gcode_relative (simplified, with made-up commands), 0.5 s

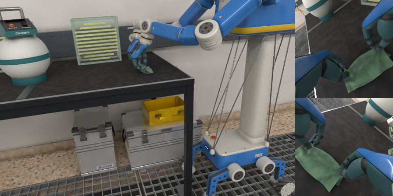R 555 -220 870, -33 13 -94, 94 1 -33, 0, tips 15 44 122, 20 57 124, 4 54 123. L 558 -87 870, -33 -15 -93, -94 5 33, 0, tips 17 -42 123, 22 -56 125, 5 -54 123. Base. Camera 818 1095 1172, -21 -90 -37, -97 25 -6

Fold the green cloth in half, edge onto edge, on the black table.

T1 G91 G1 X37.7 Y-1.2 Z-19.0 A0.2 B-6.2 C0.1 S0.0
T2 G91 G1 X38.0 Y-0.8 Z-18.3 A0.1 B-6.0 C0.4 S0.0
